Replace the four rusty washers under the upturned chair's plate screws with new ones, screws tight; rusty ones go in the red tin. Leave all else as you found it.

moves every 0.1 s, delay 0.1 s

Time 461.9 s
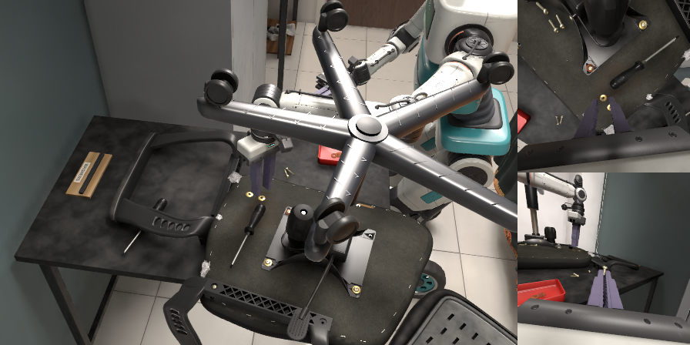C546 R538754567427501432432500573004e635756671 L508748477497600494425494435026e584684472

hold
L500506500
L500511499
L500511499
L500509499
L500507500
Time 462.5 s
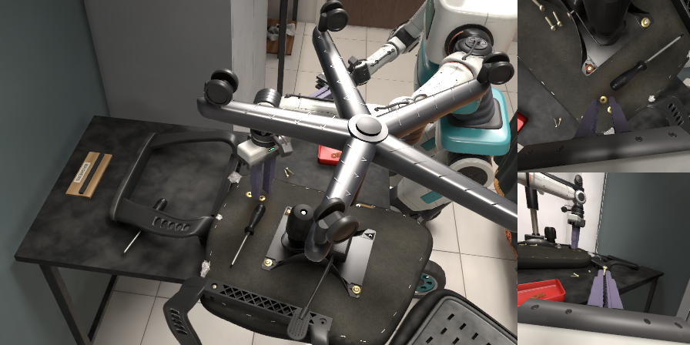C546 R538754567427501432432500573004e635756671 L508752476497600494424494435026e584686472

L500505500
L500504500
L500504499
L500503500
L500503500
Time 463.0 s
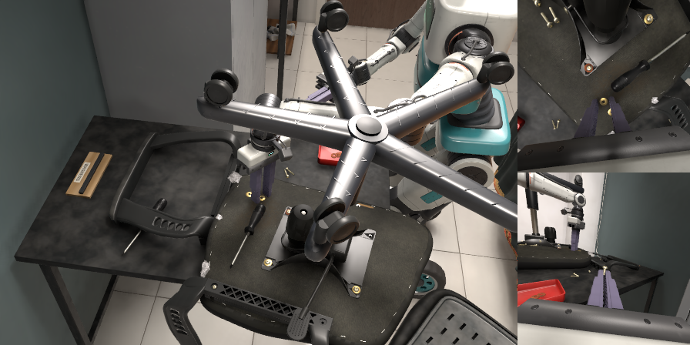C546 R538754567427501432432500573004e635756671 L508755476497600494424494435026e584686472

hold
hold
L500503500501501500487
hold
L500503499500500500500
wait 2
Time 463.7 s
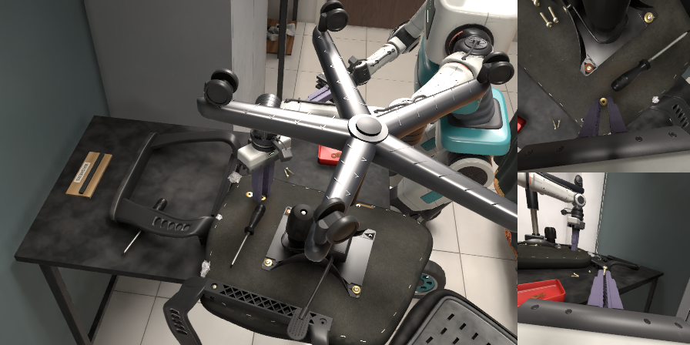C546 R538754567427501432432500573004e635756671 L508755476497600494424494435017e584686472

L500503499500500500495
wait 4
L500501499
L500498499
L500493499
L500486500
L504484500500503500500
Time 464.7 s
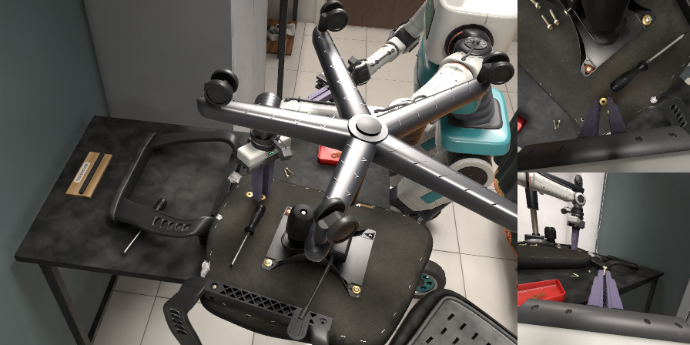C546 R538754567427501432432500573004e635756671 L508751476497600494424494435017e584686472

L512486499501508500500
L517490497502512500500
L515494496503515500500
L512498497503516500500
L512501497503516501500
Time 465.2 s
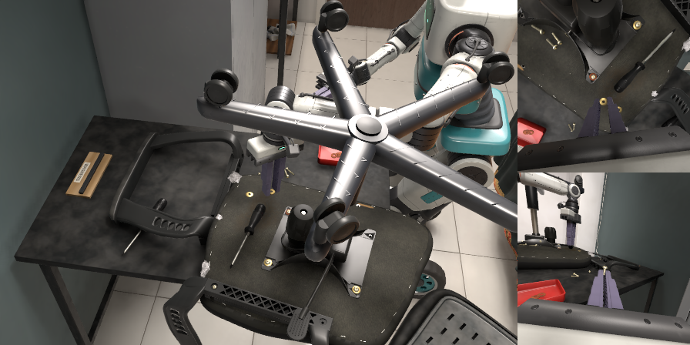C546 R538754567427501432432500573004e635756671 L515747475496600499411496454017e592685466

L515502497503517502500
L519502497503517503500
L525502498502516504500
L532502497502515505500
L539502496502515506500
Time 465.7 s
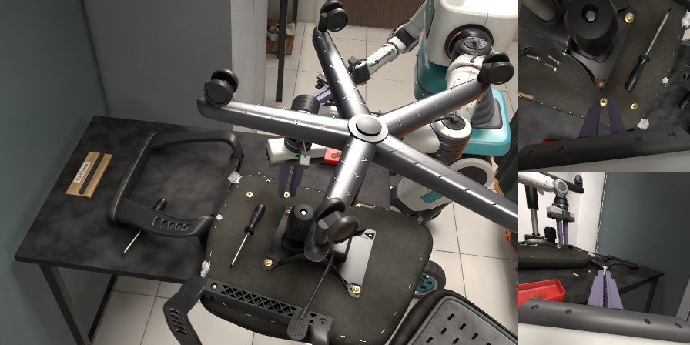C546 R538754567427501432432500573004e635756671 L527748473489599505402490484017e609685458

L544502495501514505500e555500484
Re498501502 L547501494500512505500e556503490
L547500492500510504500e556503494
L547499489499510502500e553502499
L547500485497509501500e550502503
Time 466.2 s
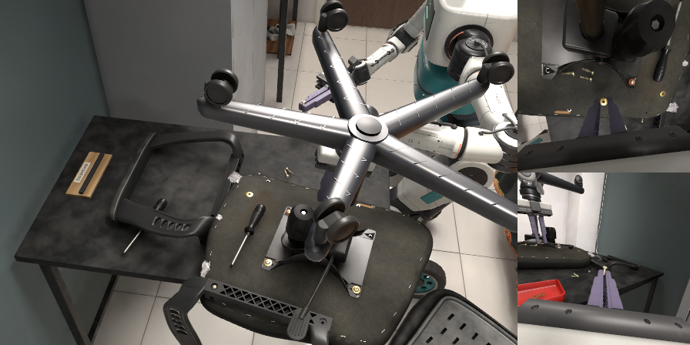C546 R538754567427501432432500573004e634756671 L550748470481598507402481505017e634686453

L544500479495509499500e544501505
L540500472494510497500e534499506
L532502466492510494500e519497504
L521503461491510491500e501496500
L511503463492508490500
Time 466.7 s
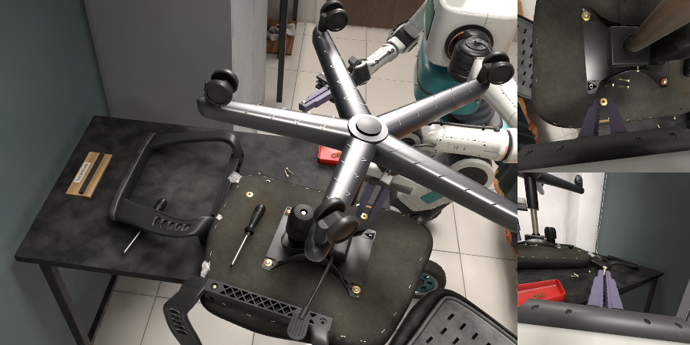C546 R538754567427501432432500573004e634756671 L572748456487599499404487525017e656686456

L502502472494506492500
L499501483495504495500
L499501493
hold
L500500500
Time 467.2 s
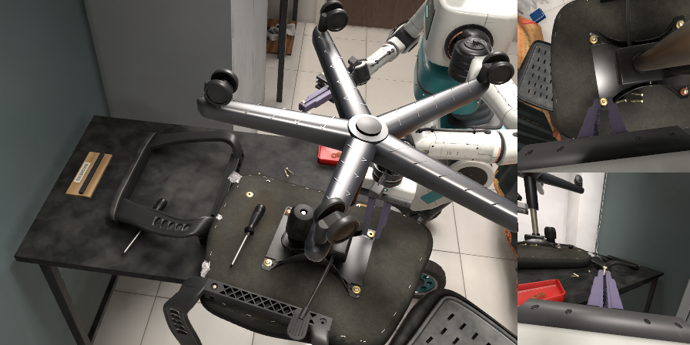C546 R538754567427501432432500573004e635756671 L573749445497600492406500533017e650684455

hold
L501501502503500499500
L502504506507500497500
L503506507507499497500
L502507505
L501506503
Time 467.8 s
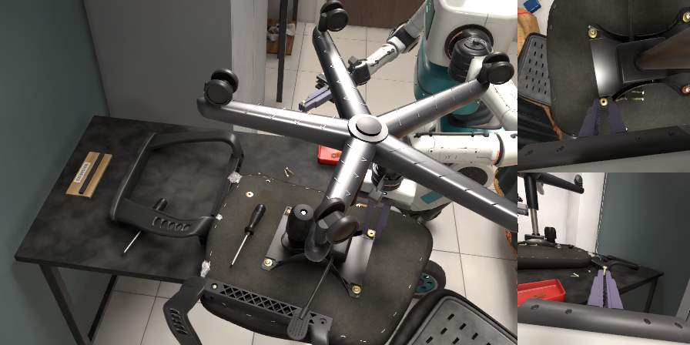C546 R538754567427501432432500573004e635756671 L574751447500600500405500533017e649684455

L500504501
L500503500
hold
L500501500
hold
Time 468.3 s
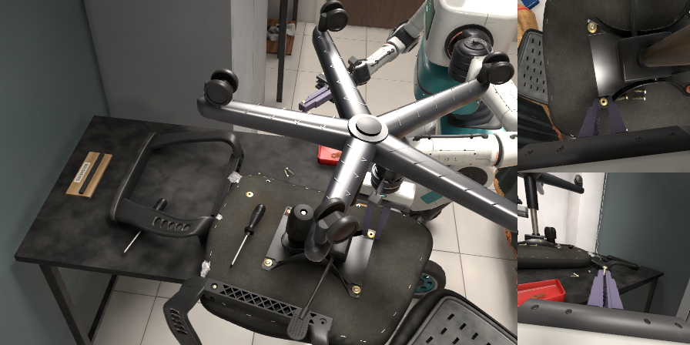C546 R538754567427501432432500573004e635756671 L574753448500600500405500532017e649684455

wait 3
L499501500
L499502500
L500503500
hold
hold
R499500486500498500500 L500502499500500499510
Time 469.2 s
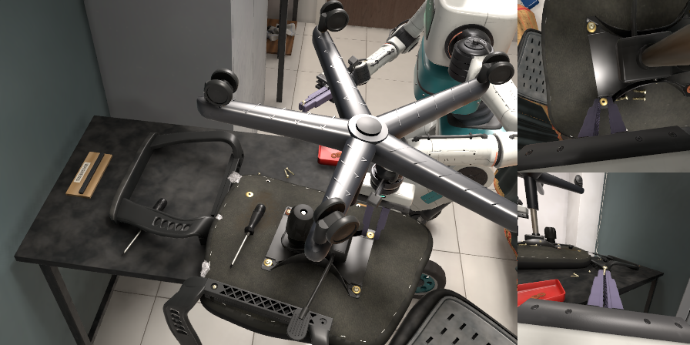C546 R538754567427501432432500573004e635756671 L574754448500600500405500533017e649684455

R498500472500496500500 L500502499500500499504
R498500463500495500500
R498500460500494500500 L501501500
R498500458500493500500 L500499500
R498500460500493500500 L500495500
